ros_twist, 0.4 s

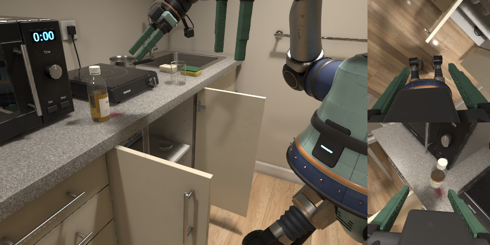R 555 -328 1115, 70 4 -71, 6 -100 1, 80. L 407 -56 1162, 0 0 -100, 0 -100 0, 80. Camera 649 409 1244, -28 -86 -42, -95 30 2

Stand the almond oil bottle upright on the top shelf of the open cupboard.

right_twist: {linear: {x: 0.065, y: -0.042, z: -0.061}, angular: {x: 0.02, y: -0.13, z: -0.31}}
right_gripper: {position: 0.080}
left_twist: {linear: {x: 0.000, y: 0.000, z: 0.000}, angular: {x: 0.00, y: 0.00, z: 0.00}}
left_gripper: {position: 0.080}
